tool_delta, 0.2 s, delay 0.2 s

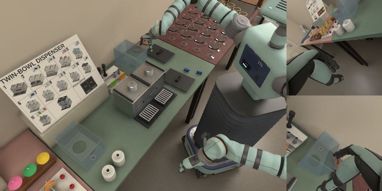R 23 794 1013, 0 100 -1, -66 1 76, 81, tips 13 -9 103, 20 85 106, 5 88 105. L 193 884 300, 0 100 0, 94 0 34, 15, tips 13 -25 105, 18 -53 105, 4 -53 105. Base. Camera 1807, 1 78 62, 100 -1 0

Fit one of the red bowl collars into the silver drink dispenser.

R439569537500499506500t500500500i500503499m500500500 L500500500500500500499i500500500m500500500 B500500500
